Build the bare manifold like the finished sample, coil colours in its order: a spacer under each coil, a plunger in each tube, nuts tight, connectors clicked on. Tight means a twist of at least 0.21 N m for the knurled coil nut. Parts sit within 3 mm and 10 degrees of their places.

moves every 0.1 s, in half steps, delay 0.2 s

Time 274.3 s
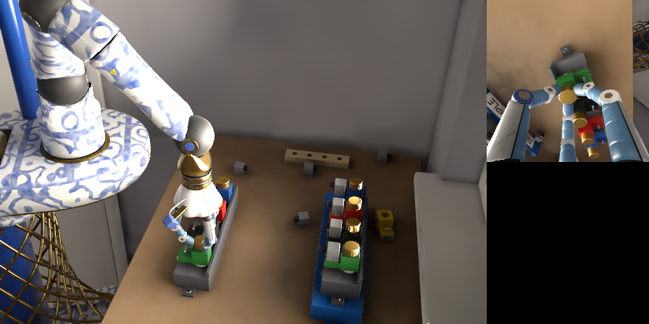C535 R477709478501600501461500592023t500480646i517509646m484510646e420589492

R500500500500608502500
R500500500500608500500e520492520
R500500500500608500500
R500500500502608500500
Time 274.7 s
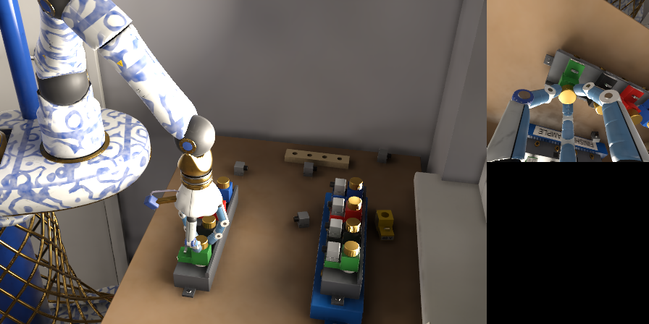C535 R477709477500600500539500592023t500480646i517509646m483510646e426586498

R500500500502608500500
R498500500500608500500
R500500502500608502500
R500500502502608501500
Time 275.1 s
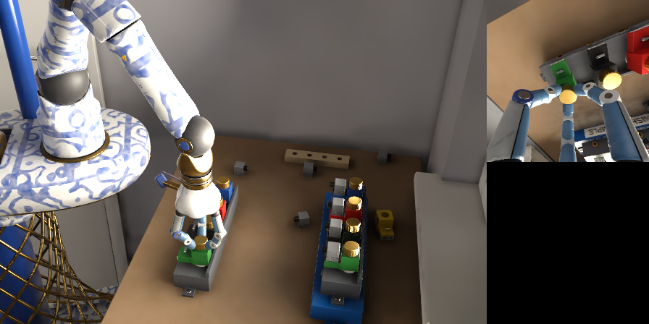C535 R477709477501600500593499536023t500480646i517509646m483510646e429584503

R500500500500608500500
R499500502500608500500
R499500502500608500500
R500500502502608500500
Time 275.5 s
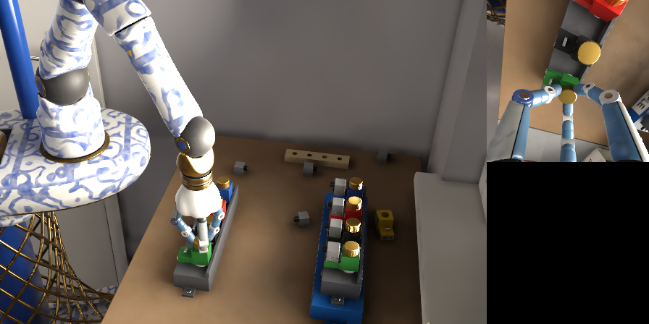C535 R477709477500600500591500459023t500480646i517509646m483510646e434583508

R500500502500608500500
R500500502500610502500
R499500502500608502500
R499500502502608500500m513490493
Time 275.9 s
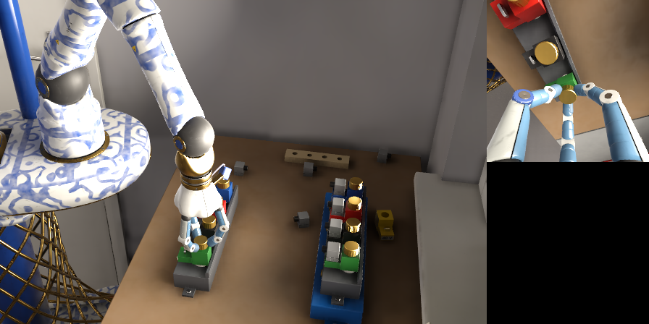C535 R477709477501600500534500406023t500481646i517509646m483510646e439583514

R500500502500608500500e515502517
R500500502500608500500
R500500502500608500500
R500500502502606501500
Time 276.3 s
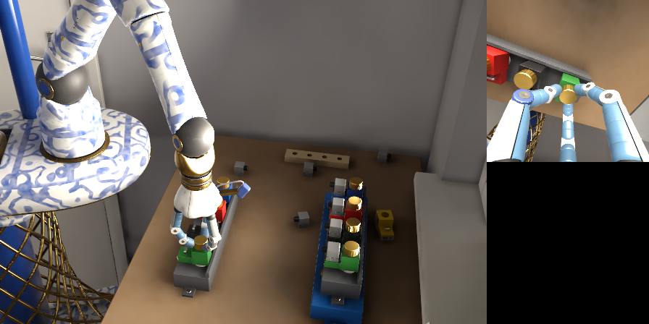C535 R477709477500600500456500410023t500481646i517509646m483510646e443584518

R500502502502608501500
R500502502500610502500
R499500504500608502500
R501500504500608500500
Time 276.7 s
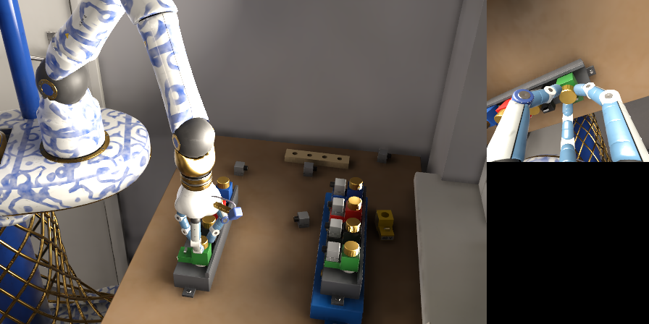C535 R477709477500600501405501469023t500481646i517509646m483510646e447585523

R500502502500608500500
R500502502500608502500
R500502502500608502500
R499502502502600501500i485494493e531522533
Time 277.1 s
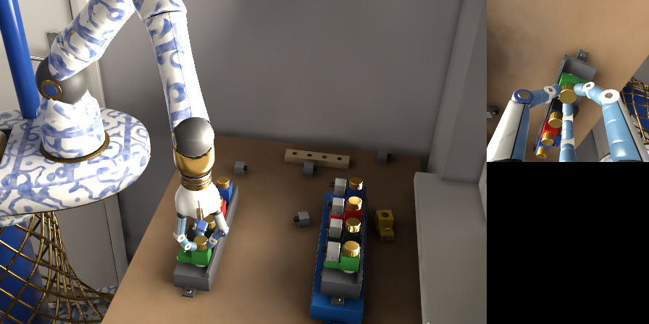C535 R477709477501600500411501546023t500480646i517509646m484509646e452587528

R500502502502564501500
R500500502500524502500
hold
R500502502
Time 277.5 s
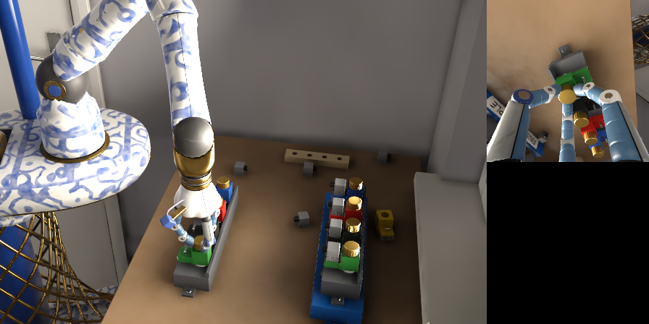C535 R477709477500600500460500592023t500480646i517509646m483509646e458591535

R500502502500500500500t500508497i489495496m509494496
Rt500503499i496498499m503498499e505504505
Rt500499500i501500500m499500500
Rt500499500i501501500m499500500e510508508
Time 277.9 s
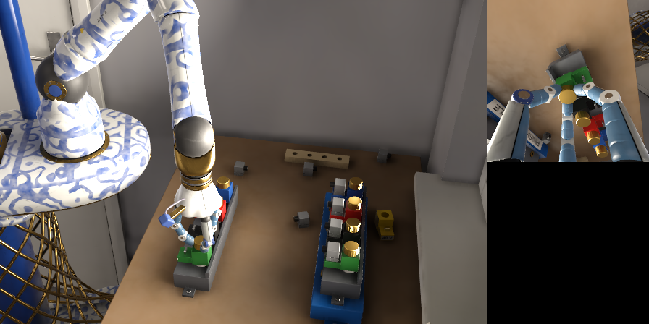C535 R477709477500600500461500592023t500480646i517509646m483509646e458591535

R500502502500492500500t500498500i501501500m498501500
R500502500500454500500t500498500i501501500m498501500
R500500500500414500500t500497500i502502500m497502500
R500498498500394498500t500498499i502502499
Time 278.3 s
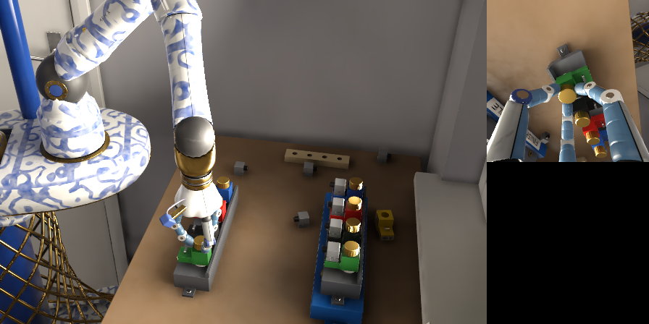C535 R477709478500600500456500590028t500477647i519510647m482510646e459592536

R500498500500390498500t500499499
R500498500500392498500i502501500m498501500
R500500500500390500500t500500501
R500500500500390500500m499501500
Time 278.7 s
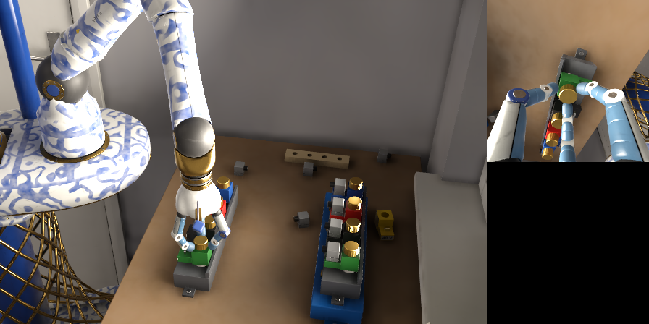C535 R477709478500600500406500534033t500475646i521512646m479511646e455589531

R500498498500390498500
R500498498500390498500e469488469
R500498500500392498500t500499500
R500500500500392498500
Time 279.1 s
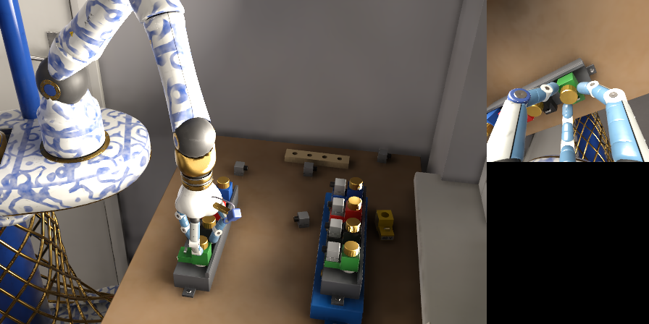C535 R477709477500600500411500455035t500475647i522513647m478512647e450586526

R500500500500392500500
R500500500500392500500
R500498500500390498500
R500498500500390498500
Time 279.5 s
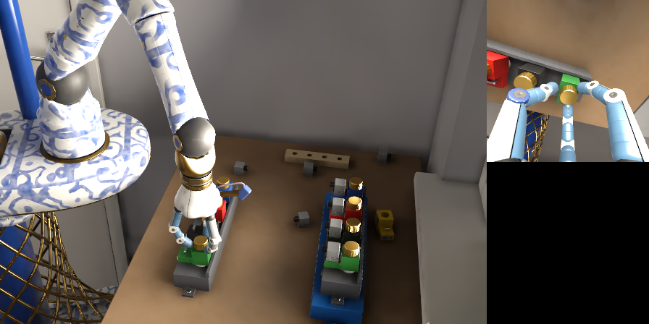C535 R477709477500600500470500405035t500474647i522513647m478512647e445584520

R500500500500392500500
R500500500500390500500
R500500500500390500500
R500498500500392498500
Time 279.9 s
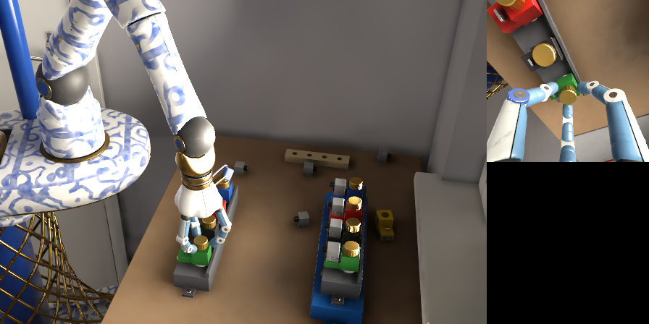C535 R477709477500600500548500412035t500474647i522513647m478512647e440584515

R500500500500392500500
R500500500500392500500
R500500498500390500500e476502471
R500500498500390498500
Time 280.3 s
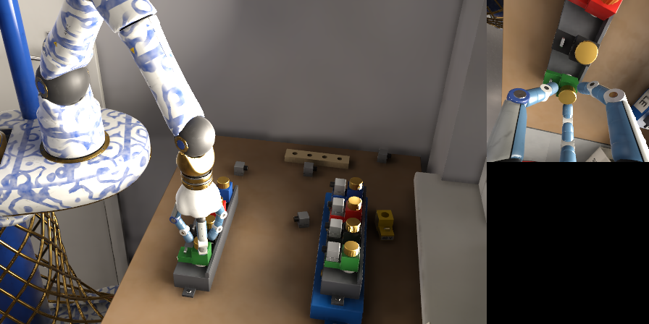C535 R477709477500600500596500473035t500474647i522513647m478512647e436583511

R500500500500392498500
R500500502498392500500
R500498500498392500500
R500500500500390500500
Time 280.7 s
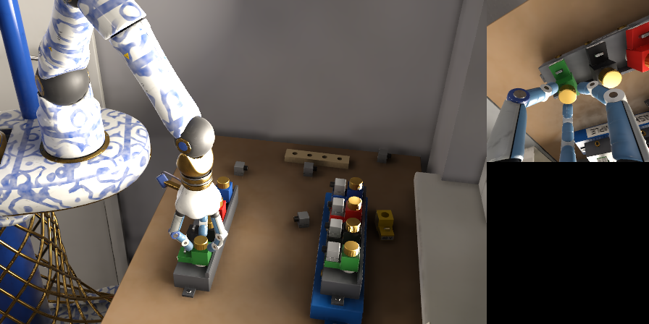C535 R477709477501600501586499551035t500474647i522513647m478512647e431584505

R498500499500392500500
R500500500500392500500
R500500500500392500500
R500500500500390500500
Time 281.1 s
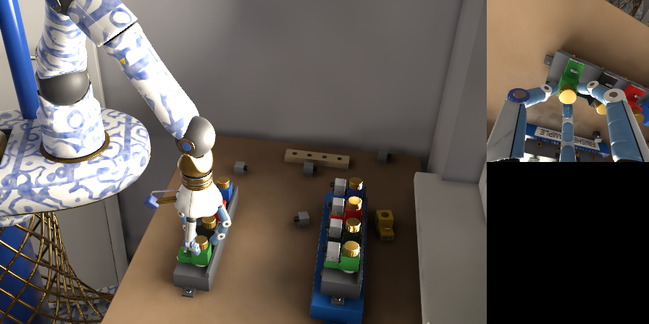C535 R477709477500600500523500597035t500474647i522513647m478512647e427585500

R500500500500390498500e471514468
R500500500500392498500
R498500500500392500500
R500500500500390500500
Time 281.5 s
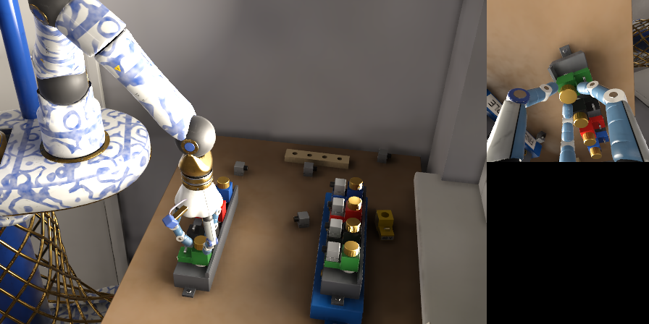C535 R477709477500600500445500584035t500474647i522513647m478512647e422588494

R500500500500398500500e465528460
R500500498500436500500
R500500498500478498500
hold
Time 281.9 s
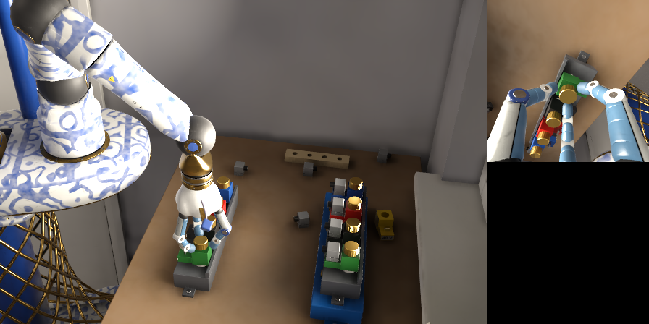C535 R477709478500600501403500524035t500474647i522513647m478512647e416592487

hold
Rt500503500i497499500m502499500e494506491
Rt500506500i495498500m504498500
Rm504498500e491510490
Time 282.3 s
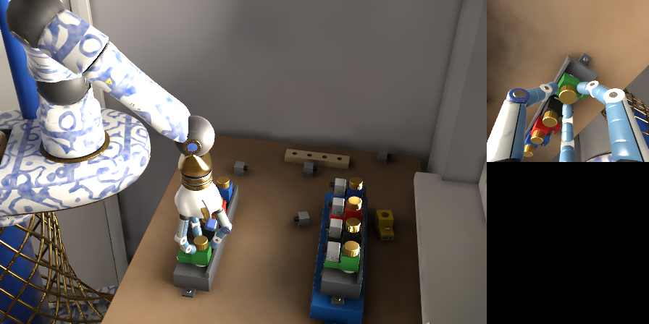C535 R477709477501600500402501520035t500474647i522513647m478512647e415593486

Rt500506500i495497500m504498500
Rt500506500i496497500m505498500e494508493
R500500500500508500500t500503498i496498498m504498498
R500500500500544500500t500507496i491495495m509495495
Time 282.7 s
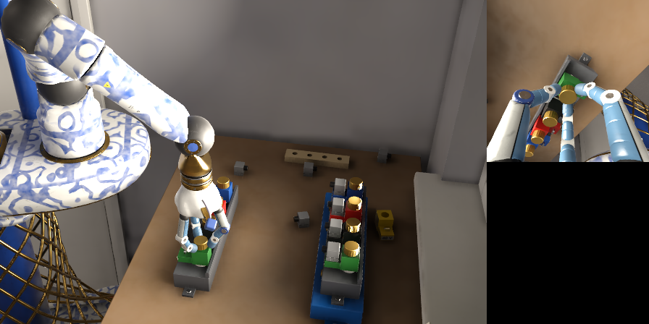C535 R477709477501600500402501520026t500480647i518511647m481511647e413595484

R500500500500584502500t500510494i486492492m513492492
R500498500500604502500t500511495m513491493
R500498500500610500500
R500498500500610500500m512492494
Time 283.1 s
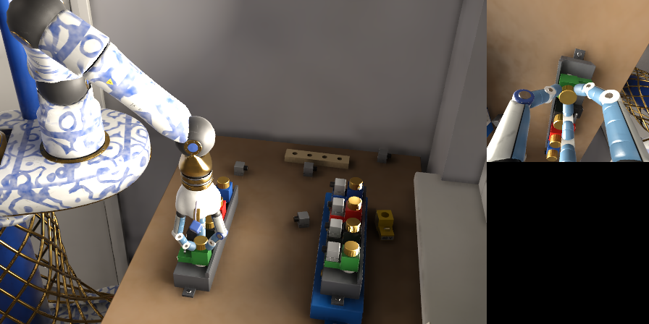C535 R477709477500600501419500558024t500481646i517510646m483510646e415594486

R500498500500612500500
R500498502500610500500
R500498502500610500500
R500498500500610500500
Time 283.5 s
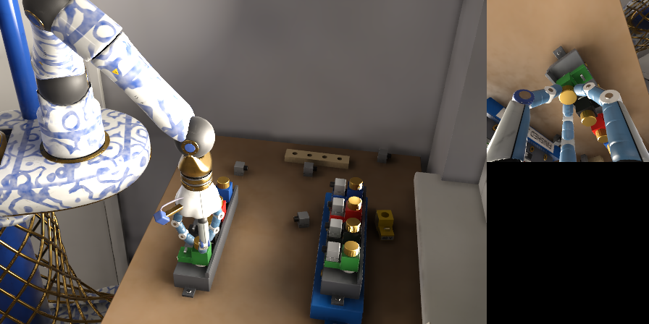C535 R477709477500600500486500599023t500481646i517510646m483510646e421589492

R500498500500610500500
R500498500502610500500
R500498502502610500500
R500498502500608502500
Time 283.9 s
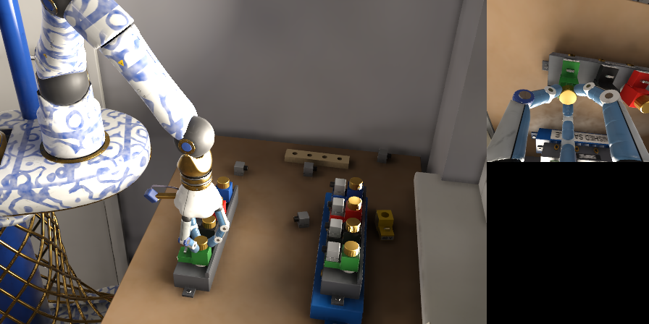C535 R477709477501600500562500578023t500481646i517510646m483510646e426586499

R502498500500608502500
R502498500500610500500
R500498500500612500500
R500498500500610500500i486494493m512492494
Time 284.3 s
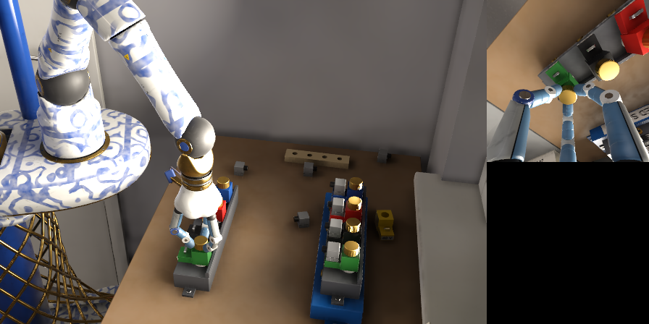C535 R477709477500600500600500510023t500481646i517509646m483510646e431584504

R500498500500608500500
R500498500500610500500
R500498500502610500500
R500498500502608500500
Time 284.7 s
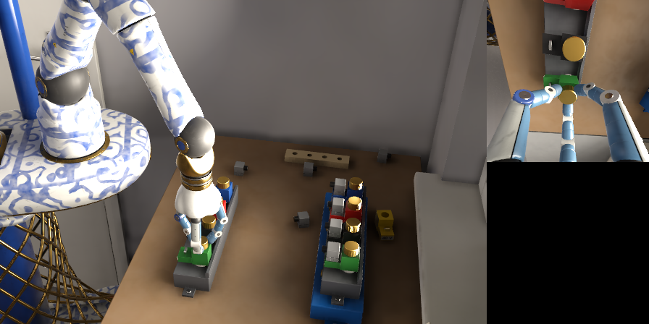C535 R477709477500600500575500434023t500481646i517510646m483510646e435584510

R500498500500610500500e515500519
R500498502500610502500
R500498502500610500500
R500498502500610500500
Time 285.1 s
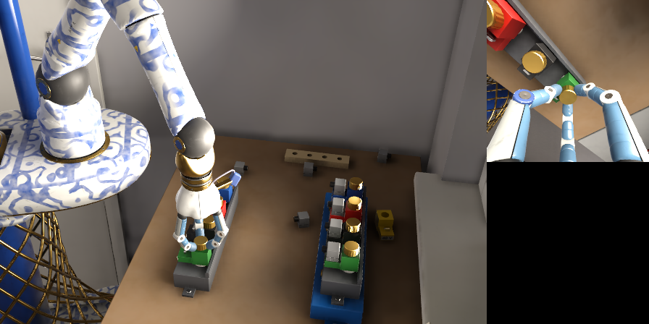C535 R477709477500600500504500400023t500481646i516510646m482510646e439584514

R500498500500610500500
R500498500502610501500
R500498502500608502500
R500498502500610500500
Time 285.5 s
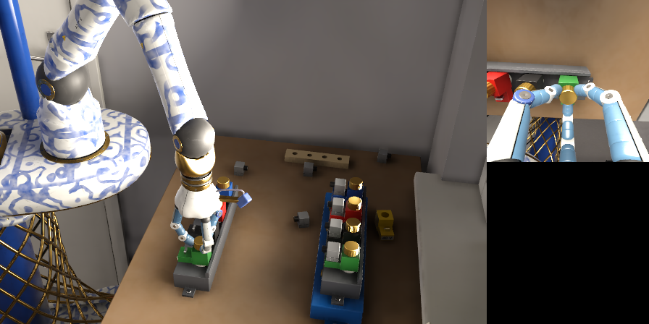C535 R477709477500600500431501428023t500481646i516510646m482510646e444584519

R499498502500610500500
R499498502500610502500
R499498502500610502500
R500498502500610502500e521508524
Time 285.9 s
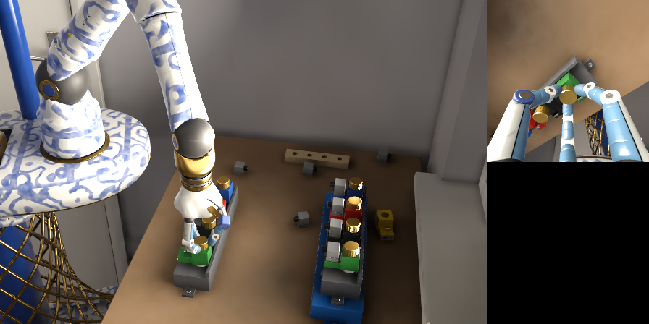C535 R477709477501600500400501501023t500481646i517510646m483510646e449586524

R500498502500610502500
R499500502500610502500
R499500504500602500500e540526543
R500498502500564500500
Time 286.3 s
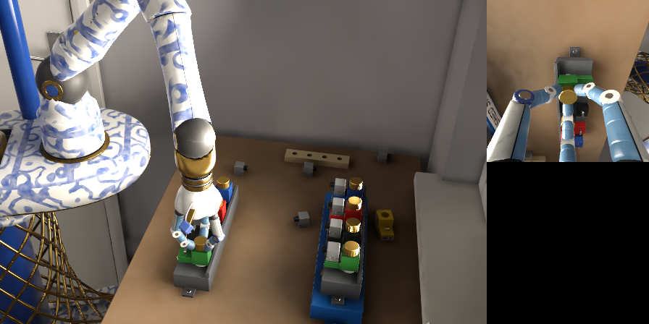C535 R477709477500600500432500573023t500481646i517510646m483510646e454588530

hold
hold
hold
R500498502500500500500t500505498i493497497m506496497e506506509
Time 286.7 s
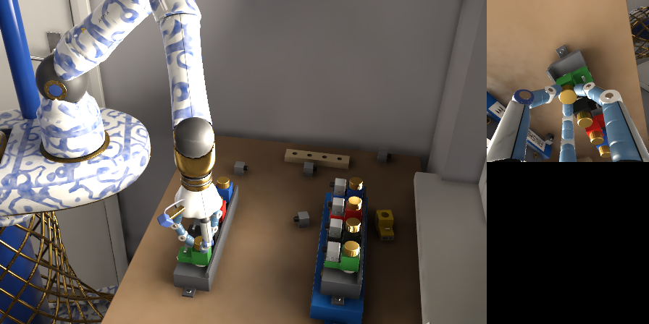C535 R477709477501600500465500593023t500481646i517510646m483510646e459591535

Rt500501500i499500500m500500501e509510512
Rt500499500i501500500m499500500
R500500502502492500500t500499500i501501500m499501500e505506505
R499500502500454500500t500498499i501501499m498501499
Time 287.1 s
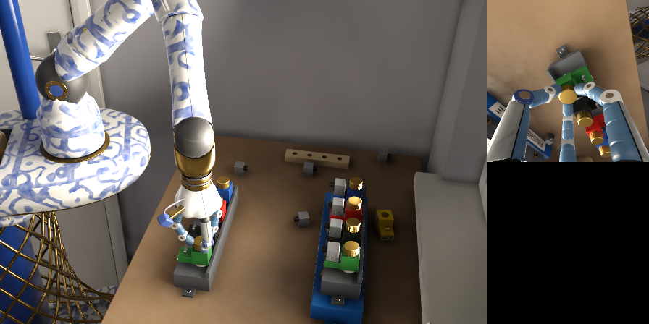C535 R477709477501600500465500594025t500480647i518510647m482510647e460593537

R499500502500414500500t500498499i502502499m497502499
R498498500500394500500t500497500i503502500m497502500
R500500498500390500500t500497500e468478465
R500500500500390498500t500498500i501501500
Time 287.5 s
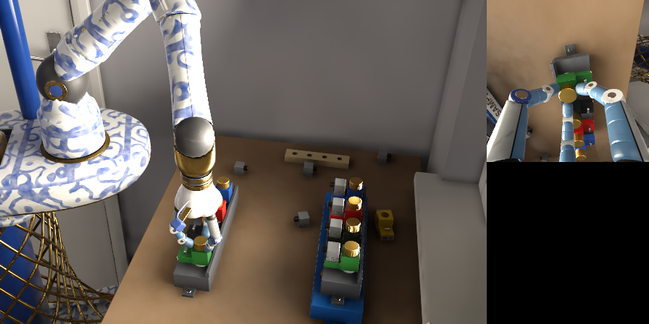C535 R477709478500600501430500571030t500477646i520512646m480511646e459592536

R500498500500390498500m499500500
R500498500500390498500
R500498500500390498500m499500500
R500498498500392498500
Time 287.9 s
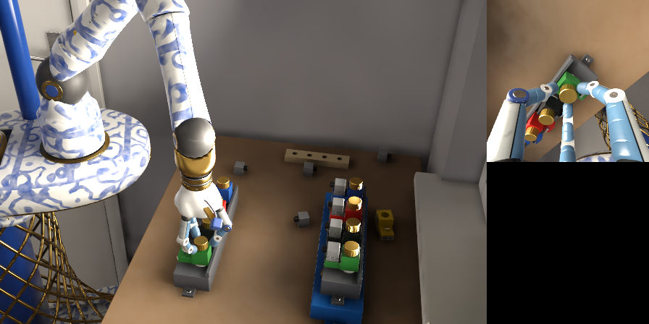C535 R477709478500600501400500498034t500475646i522513646m479512646e453588529

R500498500500390500500
R500500500500390500500
R500500500500390498500
R500498500500392498500
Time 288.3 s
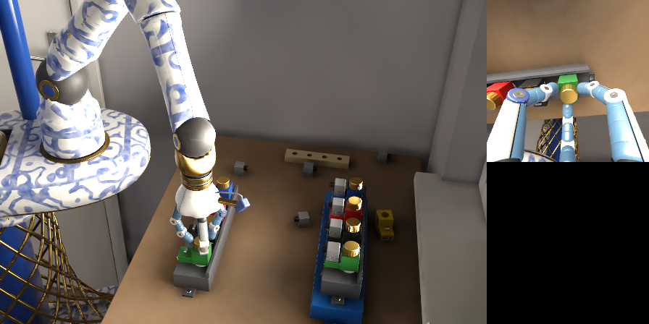C535 R477709478500600501441500420035t500475646i522513646m478512646e447585523

R500498500500392498500
R500500500500392500500
R500500500500392500500
R500500500500392500500
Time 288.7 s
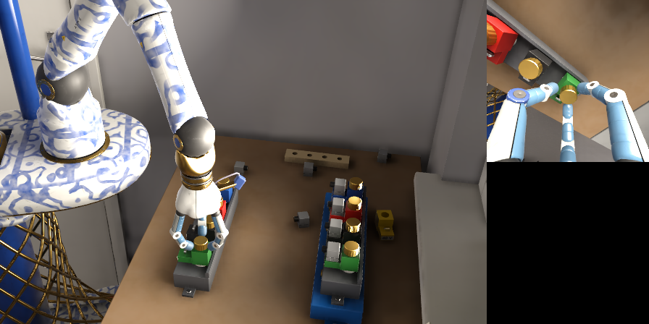C535 R477709478500600500507500400035t500475646i522513646m478512646e443584519

R500500500500392500500
R500498498500392500500e476498471
R500498498500390498500
R500500500500390498500
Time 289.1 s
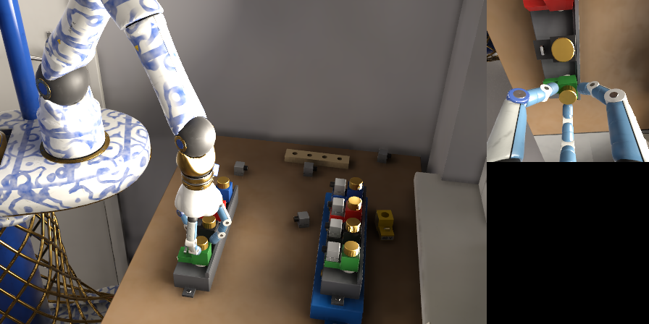C535 R477709478500600500576500435035t500475646i522513646m478512646e439584514

R500500502500390500500
R500500500500392500500
R500500498500392500500
R498500500500392500500
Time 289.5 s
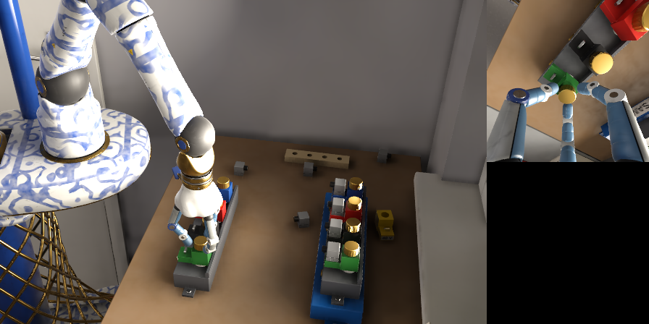C535 R477709478500600500599500511035t500475646i522513646m478512646e434583509

R500500500500390500500
R500500500500390500500
R500500500500390500500
R500498500500392498500
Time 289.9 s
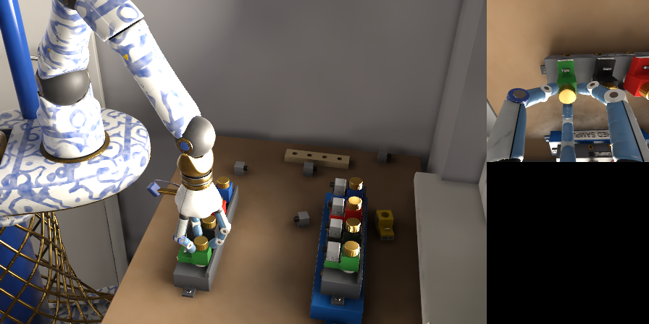C535 R477709477500600501561500579035t500475646i522513646m478512646e430584504

R500498500500392498500
R500500500500390500500
R500500500500392500500
R500500500500392498500e471514468
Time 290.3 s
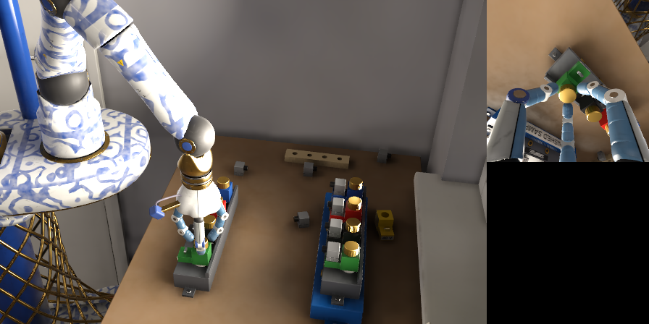C535 R477709478500600501484499599035t500475646i522513646m478512646e426586498

R498500500500392498500
R498500499500390500500
R500500500500396500500e463534452
R502500500500436500500
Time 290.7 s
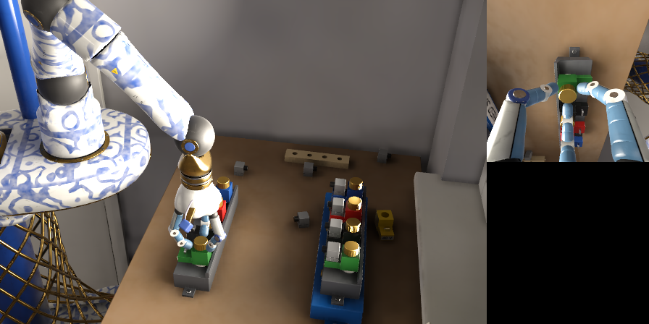C535 R477709478500600501418500558035t500475646i522513646m478512646e420589492

R500500498500478498500e483514482
hold
R500500502500500500500
hold
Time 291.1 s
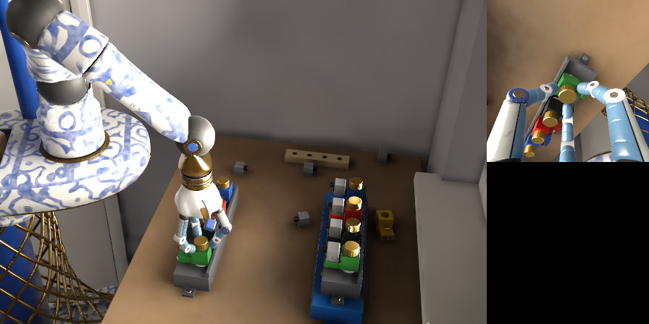C535 R477709477500600500402500522035t500475646i522513646m478512646e415594485

Rt500502500i499499500m502499500
Rt500504500i497498500m504498500
Re492506494
Rt500504500i497498500m504498500
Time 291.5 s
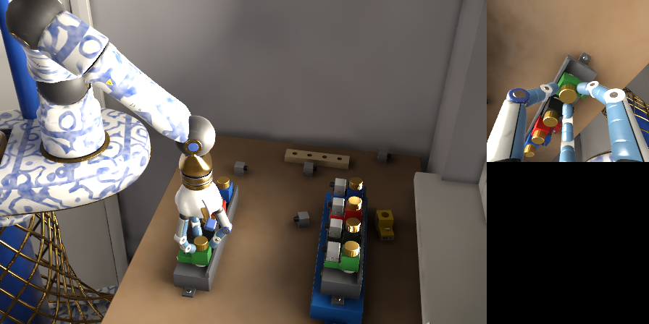C535 R477709478500600501402500522033t500475646i521513646m479512646e415594485

Rt500504500i497498500m504498500e491510490
Rt500499500i497498500m500501500
R500500500500508500500t500501499i498499499m502499499
R500500500500546500500t500505498i493496497m507496497
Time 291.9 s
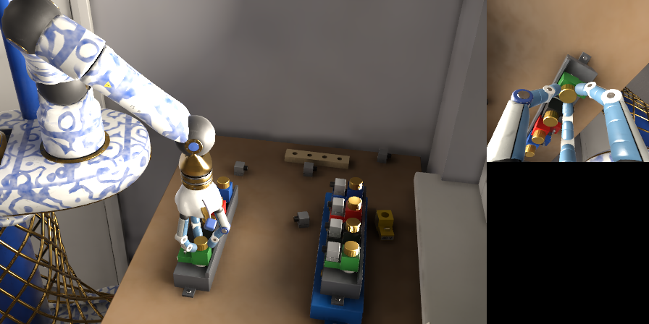C535 R477709478500600501402500522026t500479647i519511647m482510647e414595484

R500500500500584500500t500509497i491495496m510494495
R500500500500604500500i490496496m510493495
R500500500500610500500t500509496i489496495m510491494
R500498500500608500500t500509496i488495494m511490494
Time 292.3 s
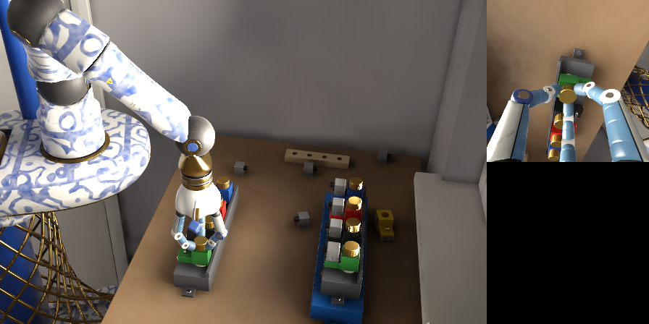C535 R477709477500600500420500560025t500480646i518509646m483511646e415593486

R500498500500610500500t500510496i487495494m512490494
R500498500500610500500
R500498500500610500500
R500498500500610500500m512490493
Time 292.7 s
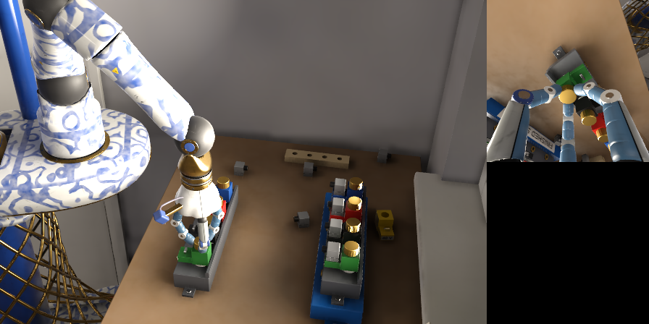C535 R477709477501600500487500599024t500480646i517509646m483511646e421589492

R500498502502610500500
R500498500502610501500
R500498500500608502500
R500498500500610500500
